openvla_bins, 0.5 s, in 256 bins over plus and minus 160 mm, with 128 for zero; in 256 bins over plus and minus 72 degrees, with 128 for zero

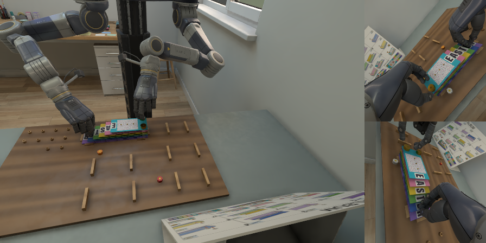R -339 37 678, -7 79 61, 88 33 -32, 0, tips 14 39 124, 23 47 124, 6 49 125, -10 41 60, -21 40 55. L -150 -34 706, -8 78 62, 8 -61 79, 29, tips 15 -25 125, 23 -69 126, 6 -69 125, -10 -41 66, -21 -39 60. Base. Camera 1311, 8 -78 -62

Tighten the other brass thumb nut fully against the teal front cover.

128 128 128 128 128 128 0 128 128 128 128 128 128 128 128 128 128 128 128 128 128 128 127 133 134 129 119 121 77 128 128 128 128 128 128 128 128 128 128 128 128 128 128 128 128 128 128
